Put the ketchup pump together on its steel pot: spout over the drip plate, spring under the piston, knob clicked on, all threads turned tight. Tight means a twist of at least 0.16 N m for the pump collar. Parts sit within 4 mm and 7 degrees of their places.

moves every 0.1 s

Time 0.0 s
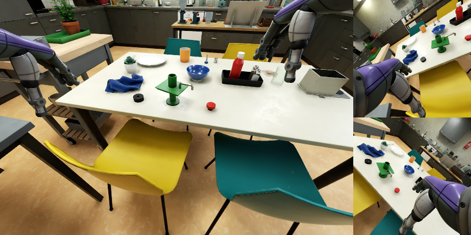C542 R554529324500600500495500600096t515488623i521606624m504606625r487607622e615516268 L436542313500600500505500400096t515512623i521394624m504394625r487393622e383529249 E498543

hold
E490500
E465500
E431500
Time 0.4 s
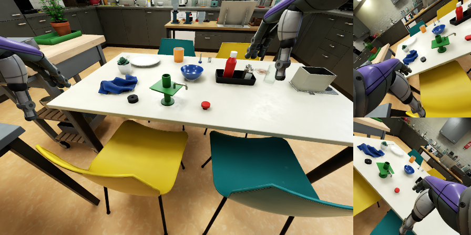C542 R550529326500600500491500600096t515488623i521606624m504606625r487607622e613516272 L433542310500600500509500400096t515512623i521394624m504394625r487393622e382529244 E495543

E400500
E384499
E387499
E409499
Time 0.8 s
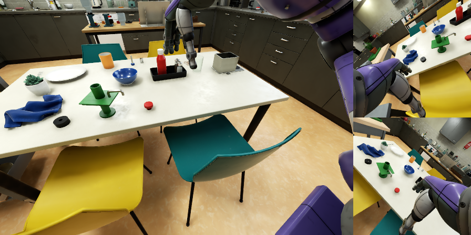C542 R497529337500600500443500582096t515488623i521606624m504606625r487607622e578516320 L403542266500600500557500418096t515512623i521394624m504394625r487393622e391529183 E466543

E443500
hold
hold
hold
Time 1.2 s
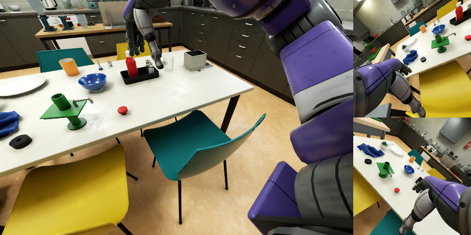C542 R482529335500600500432500574096t515488623i521606624m504606625r487607622e565516330 L399542251500600500568500426096t515512623i521394624m504394625r487393622e398529168 E458543

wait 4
Rr500499500
Ri501500500m501500500r500480501
Ri502500500m502500500r501448487
Ri502500500r502438457
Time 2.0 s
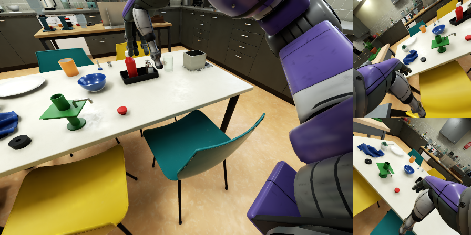C542 R482529335500600500432500573096t515488623i523605624m505606625r488566616e564516330 L399542251500600500568500427096t515512623i521394624m504394625r487393622e398529168 E458543

Rr502460447
hold
Rr501499488
Rr501500495
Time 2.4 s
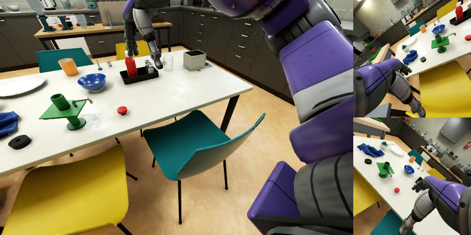C542 R482529335500600500432500573096t515488623i523606624m506606625r490540569e565516330 L399542251500600500568500427096t515512623i521394624m504394625r487393622e398529168 E458543

Rr500500497 B500500501
B499497507
B498491520
B497485535
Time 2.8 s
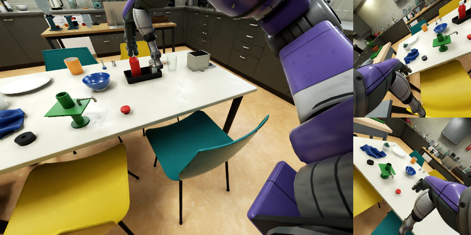C542 R482529335500600500432500573096t515488623i523606624m506606625r490540566e566516329 L399542251500600500568500427096t515512623i521394624m504394625r487393622e397529169 E458543

B496479547
B496475558
B495472566
B495469572
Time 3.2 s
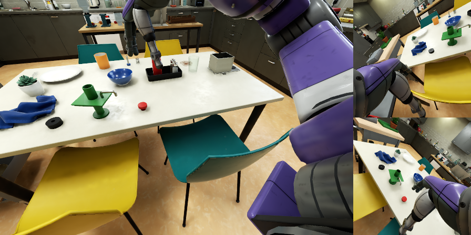C542 R482529335500600500432500573096t515488623i523606624m506606625r490540566e566516328 L399542251500600500568500427096t515512623i521394624m504394625r487393622e396529170 E458543

B495468574
B495469572
B495471567
B496474560
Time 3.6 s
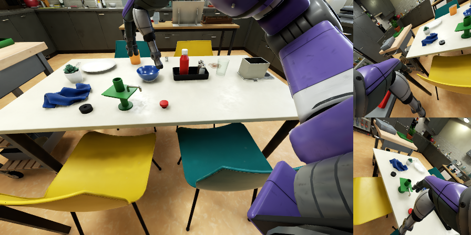C542 R482529335500600500432500573096t515488623i523606624m506606625r490540566e566516328 L399542251500600500568500427096t515512623i521394624m504394625r487393622e396529170 E458543

B496478551
B497484538
B498489525
B499495511
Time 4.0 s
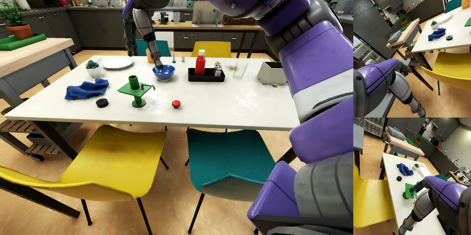C542 R482529335500600500432500573096t515488623i523606624m506606625r490540566e565516330 L399542251500600500568500427096t515512623i521394624m504394625r487393622e398529168 E458543

hold
hold
hold
hold
hold
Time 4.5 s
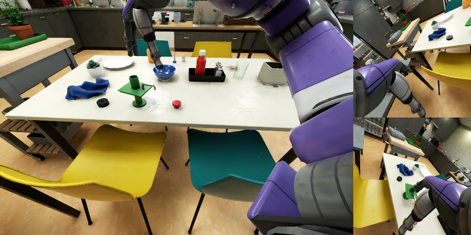C542 R482529335500600500432500573096t515488623i523606624m506606625r490540566e564516330 L399542251500600500568500427096t515512623i521394624m504394625r487393622e398529168 E458543

R497504506t500505501i500492501m500495500
R492509514t500510501i500486501m500489500
R487515525t500511501i501486500m500488500
R482520533t500513500i501489500m500488500
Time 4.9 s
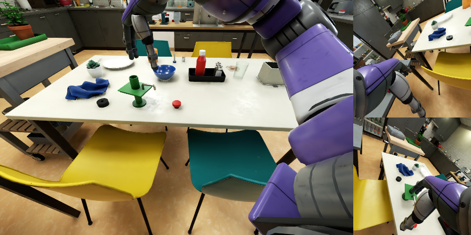C542 R479533340500600500432500573082t515497624i523592625m506596625r490540566e563518331 L399542251500600500568500427096t515512623i521394624m504394625r487393622e398529168 E458543

R479524538t500512500i500488500m500488500
R478525540t500512500i500494500m500488500
R478526543t500506500i500495500m501494500
R478525542t500504500i500497500m501495500
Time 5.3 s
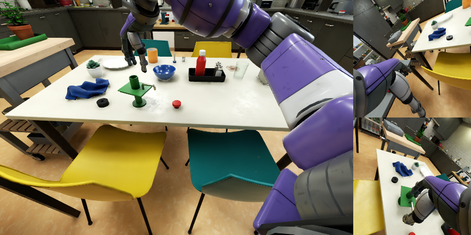C542 R469543358500600499432501573057t515511624i524582625m506583625r490540566e556523333 L399542251500600500568500427096t515512623i521394624m504394625r487393622e399529168 E458543

R478526542t500499500i500499500m500499500
R478525541t501514499i499493500m500493499r500500498e475506503
R479524539t500502500i500499500m500498500r500500499e474505502
R481521535t500510499i500495499m500494499
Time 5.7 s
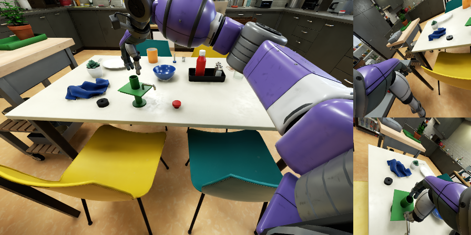C542 R460554375500600499432501573044t516518624i523577625m506578625r490540565e545526334 L399542251500600500568500427096t515512623i521394624m504394625r487393622e399529168 E458543

R486516526t499496500i500503500m500502500r500500501
R491510517
R495504508
hold
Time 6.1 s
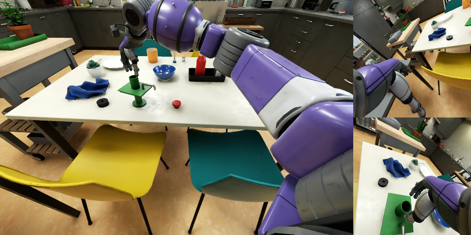C542 R455559383500600500432500573049t515515624i523579625m507579625r490540566e538527334 L399542251500600500568500427096t515512623i521394624m504394625r487393622e399529168 E458543

hold
R500500500
Rt500501500i500498500m500498500
R500505500t501506500
R500510499t500502500
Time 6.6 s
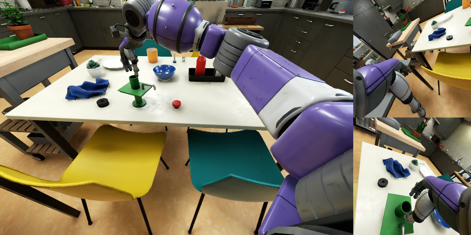C542 R455560383500600500432500573047t515516624i523578625m506578625r490540566e538528334 L399542251500600500568500427096t515512623i521394624m504394625r487393622e398529168 E458543

R500514498t500504500i500498500m500499500
R500514498t500499500i500499500
R500512499
R501511500t500501500i500497500m500498500
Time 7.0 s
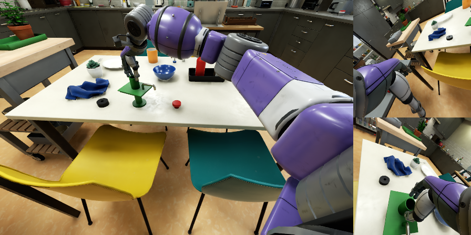C542 R455565382500600500432500573044t515518624i523577625m506577625r490540566e539530334 L399542251500600500568500427096t515512623i521394624m504394625r487393622e398529168 E458543

R501506500500501500500t500504500i500495500m500496500
R500502500i500495500m500496500
Rt500504500i500495500m500496500
Rt500504500i500495500m500496500
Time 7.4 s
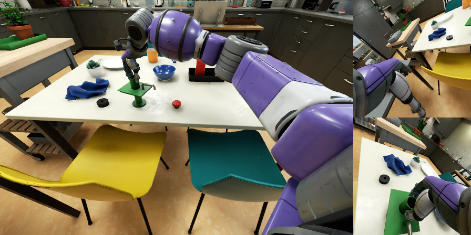C542 R455567382500600500433500574036t515521624i523571625m506573625r490540566e540531334 L399542251500600500568500427096t515512623i521394624m504394625r487393622e398529168 E458543

Rt500498500i500495500m500496500
Rt500498500i501500500m500496501
Rm500496501
Rm500495500
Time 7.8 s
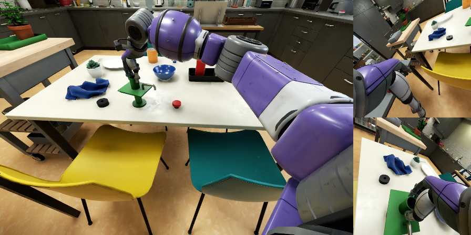C542 R455567382500600500433500574035t515520624i524570626m506568626r490540566e540531334 L399542251500600500568500427096t515512623i521394624m504394625r487393622e399529168 E458543

Rt500502500i499498500m500499500
Rt500509499i499495499m500497498r500500499
Rt501512498i499494499m500496498r500500497
Ri499494499m500495498
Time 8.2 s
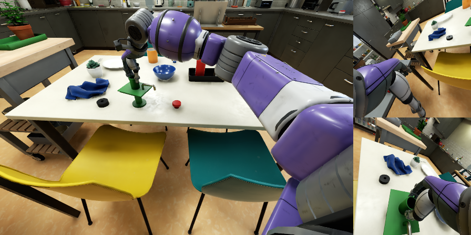C542 R455567382500600500433500574031t515521624i524568625m507567625r490540564e540531334 L399542251500600500568500427096t515512623i521394624m504394625r487393622e398529168 E458543

Rt501513498i499493499m500494498r500500497
Rt501514497i499492498m499493498r500500497
Rt501515497
R500499500t501517496i499490497m500491497r500500497
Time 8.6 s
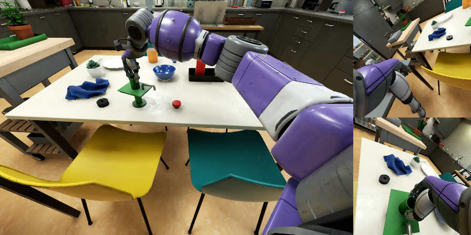C542 R455567382500600500433500574030t515522624i523568625m506566625r490540561e540531334 L399542251500600500568500427096t515512623i521394624m504394625r487393622e398529168 E458543

R500492500t501518496
R501485499r500501497
R503479496500504500500t502520496m499491497
R507476492500509500500t502521495i499490498r500501498
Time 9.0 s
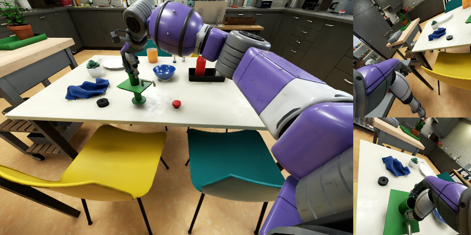C542 R456561381500600500436500577030t515522625i524567625m506566625r490541557e540529334 L399542251500600500568500427096t515512623i521394624m504394625r487393622e398529168 E458543

R511476488500513500500t502523494i499489497m499490496r500501498
R513478486500516500500r500501499
R514479485500517500500i498488497r500502499
R514480484500517500500
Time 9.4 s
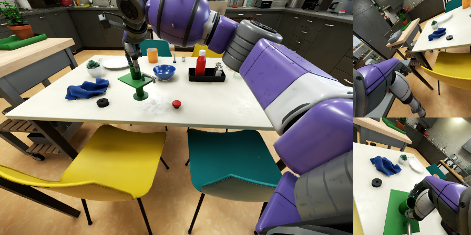C542 R461552376499600500453499588030t515522624i524567626m506566625r490543556e543524334 L399542251500600500568500427096t515512623i521394624m504394625r487393622e398529168 E458543

R514480484499517499500
R514480485499518499500
R513480484500518500500
R514479484500517500500
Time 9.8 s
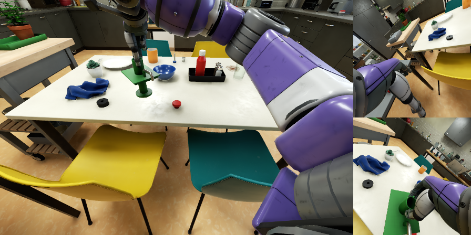C542 R468543368499600500481499598030t515522624i523567626m506566625r490544556e544520333 L399542251500600500568500427096t515512623i521394624m504394625r487393622e399529168 E458543

R514479485500517499500
R513480485499517499500e498481496
R512481485499516500500e498479496
R511483487500513500500e499482496
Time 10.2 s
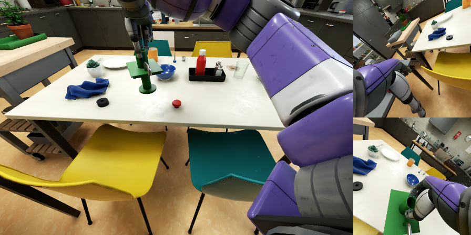C542 R474535363500600500502500600030t515522624i523567626m506566625r490544556e544513332 L399542251500600500568499427096t515512623i521394624m504394625r487393622e399529168 E458543

R508487491500510500500e500484496
R505494494499506499500e500490497
R502496498500503499500e499493498
hold
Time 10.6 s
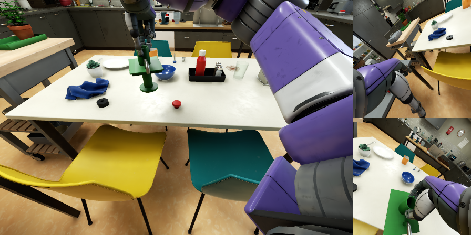C542 R476532360500600500513500599030t515522624i523567626m506566625r490544556e544508331 L399542251500600500568500427096t515512623i521394624m504394625r487393622e399529168 E458543

R500499500500500500500
hold
hold
B496498503
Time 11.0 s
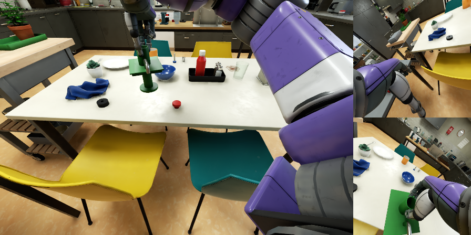C542 R476532360500600500513500599030t515522624i523567626m506566625r490544556e544508331 L399542251500600500568500427096t515512623i521394624m504394625r487393622e399529168 E458543

B489495507
B481491513
B473487519
B465483524
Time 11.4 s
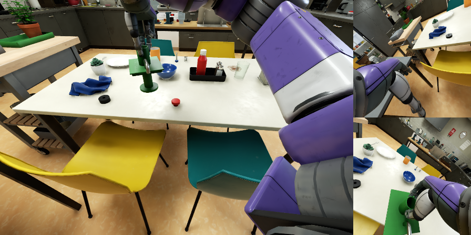C542 R476532360500600500513500599030t515522624i523567626m506566625r490544556e544508331 L399542251500600500568500427096t515512623i521394624m504394625r487393622e397529170 E458543

B459479528
B453476533
B448473537
B445472538
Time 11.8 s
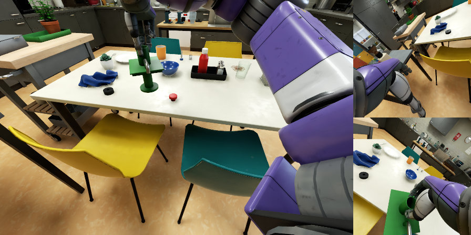C542 R476532360500600500513500599030t515522624i523567626m506566625r490544556e544508331 L399542251500600500568500427096t515512623i521394624m504394625r487393622e398529168 E458543

B441469541
B440468543
Rt501523494i499488496m500491497 B437467545
B438468543
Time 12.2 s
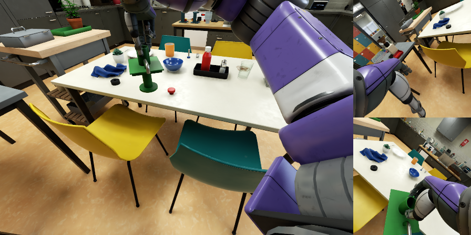C542 R476532360500600500513500599030t514522624i524567626m506566625r490544556e542508332 L399542251500600500568500427096t515512623i521394624m504394625r487393622e394529171 E458543

B438468543
B441469542
B443470541
B446472538
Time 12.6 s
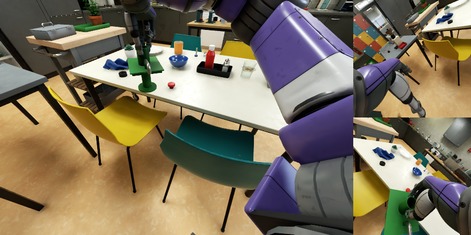C542 R476532360500600500513500599030t514522624i524567625m506566626r490544556e544508331 L399542251500600500568500427096t515512623i521394624m504394625r487393622e398529168 E458543

B450474535
B456478531
B462481527
B469484522
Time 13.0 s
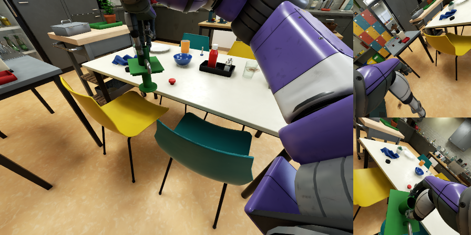C542 R476532360500600500513500599030t514522624i524567625m506566626r490544556e543508332 L398542251500600500568500427096t515512623i521394624m504394625r487393622e396529170 E458543

Rt503522494 B477488516
B485493510
B492496506
B496498503
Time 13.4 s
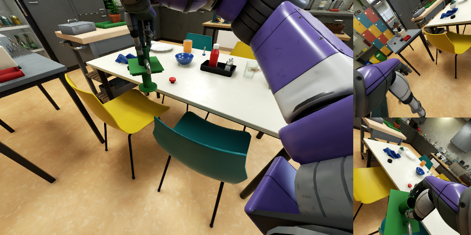C542 R476532360500600500513500599030t514522624i524567625m506566626r490544556e544508331 L398542251500600500568500427096t515512623i521394624m504394625r487393622e398529168 E458543

B496498504
B491495508
B486492512
B480489517
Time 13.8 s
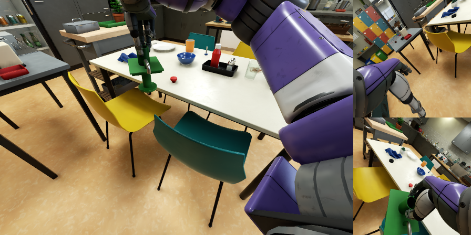C542 R476532360500600500513500599030t514522624i524567625m506566626r490544556e544508331 L399542251500600500568500427096t515512623i521394624m504394625r487393622e397529169 E458543

B476486521
Rt504523494 B472483525
B468480529
B464478532
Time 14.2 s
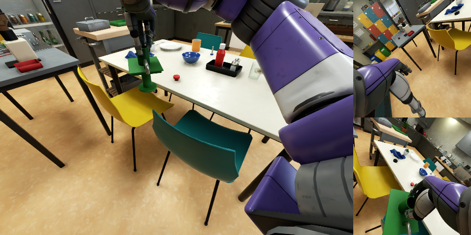C542 R476532360500600500513500599030t516522624i524568625m506566626r490544556e543508331 L399542251500600500568500427096t515512623i521394624m504394625r487393622e396529170 E458543

B461476536
B458473539
B455471541
B451469544
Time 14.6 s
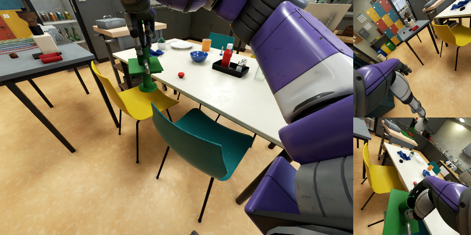C542 R476532360500600500513500599030t516522624i524568625m506566626r490544556e543508331 L399543251500600500568500427096t515512623i521394624m504394625r487393622e395529171 E458543

B447467548
B447466549
B445464551
B443463553
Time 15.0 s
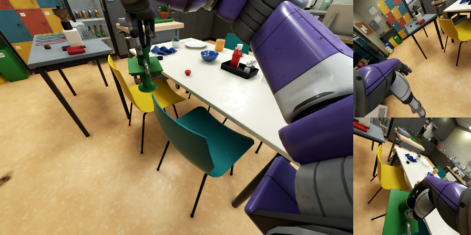C542 R476532360500600500513500599030t516522624i524568625m506566626r490544556e544508331 L399542251500600500568500427096t515512623i521394624m504394625r487393622e399529168 E458543

B440462555
B439461556
B438460556
B438459557
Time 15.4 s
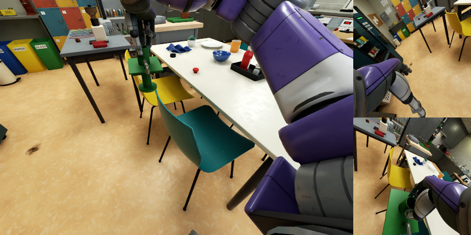C542 R476532360500600500513500599030t516522624i524568625m506566625r490544556e543508332 L399543251500600500568500427096t515512623i521394624m504394625r487393622e394529172 E458543

Rt501523494i498487497 B437458559
B437459558
B437460558
B439461556
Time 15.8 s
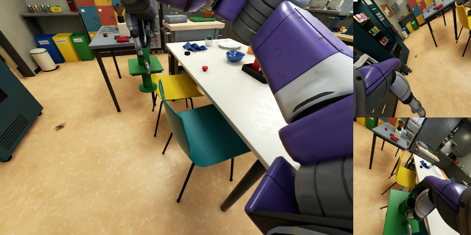C542 R476532360500600500513500599030t515522624i524567626m506566626r490544556e544508331 L398542251500600500568500427096t515512623i521394624m504394625r487393622e398529168 E458543

B440461555
B441461555
B443463553
B445465551
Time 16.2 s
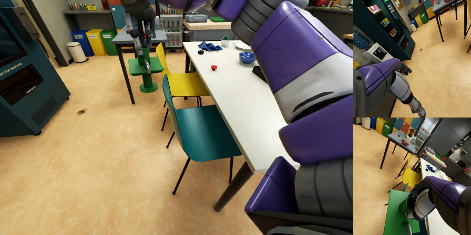C542 R476532360500600500513500599030t515522624i524567626m506566626r490544556e543508332 L398542251500600500568500427096t515512623i521394624m504394625r487393622e394529171 E458543

B448467548
B449468546
B451469544
B454471542
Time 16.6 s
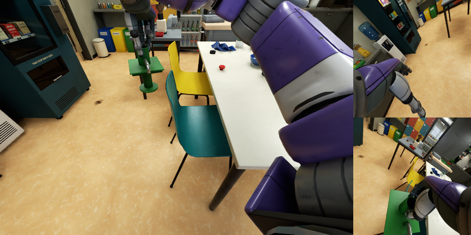C542 R476532360500600500513500599030t515522624i524567626m506566626r490544556e543508332 L398542251500600500568500427096t515512623i521394624m504394625r487393622e395529171 E458543

B459474538
B462476535
B465479532
B470482527
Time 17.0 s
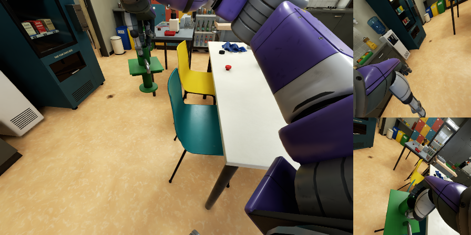C542 R476532360500600500513500599030t515522624i524567626m506566626r490544556e543508332 L398542251500600500568500427096t515512623i521394624m504394625r487393622e396529170 E458543

B474484523
B478487520
B482489517
B487492512
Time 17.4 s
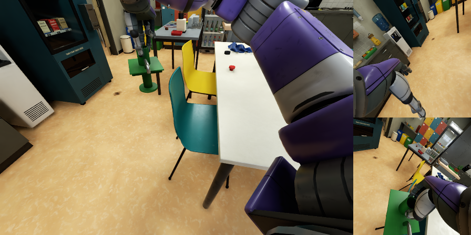C542 R476532360500600500513500599030t515522624i524567626m506566626r490544556e543508331 L398542251500600500568500427096t515512623i521394624m504394625r487393622e397529169 E458543

B492495507
B496498503
B498499501
B497497500
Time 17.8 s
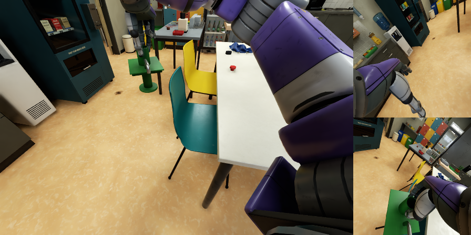C542 R476532360500600500513500599030t515522624i524567626m506566626r490544556e544508331 L399542251500600500568500427096t515512623i521394624m504394625r487393622e399529168 E458543

B495494500
B492491500
B489487501
B487485501
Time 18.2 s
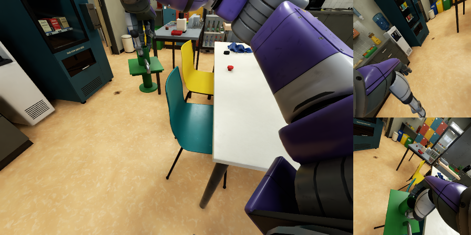C542 R476532360500600500513500599030t515522624i524567626m506566626r490544556e543508331 L399542251500600500568500427096t515512623i521394624m504394625r487393622e398529168 E458543

B485482501
B483480501
Rt503523494i498487496m500491497 B480477501
B478475501
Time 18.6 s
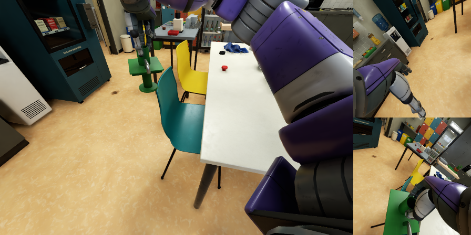C542 R476532360500600500513500599030t515522624i524567626m506566626r490544556e544508331 L399543251500600500568500427096t515512623i521394624m504394625r487393622e399529168 E458543

B477474501
B475471501
B474469502
B472467502
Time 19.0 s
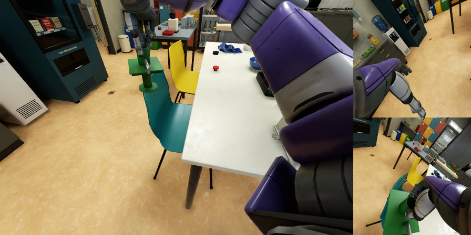C542 R476532360500600500513500599030t515522624i524567626m507566626r490544556e542508331 L399542251500600500568500427096t515512623i521394624m504394625r487393622e396529168 E458543

B471466502
B470465501
B468463501
B467462502
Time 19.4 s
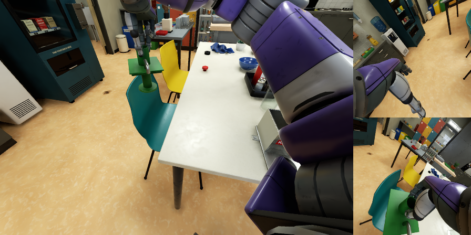C542 R476532360500600500513500599030t515522624i524567626m507566626r490544556e541508331 L399542251500600500568500427096t515512623i521394624m504394625r487393622e396529168 E458543

B467461502
B467461502
B467461502
B466460502
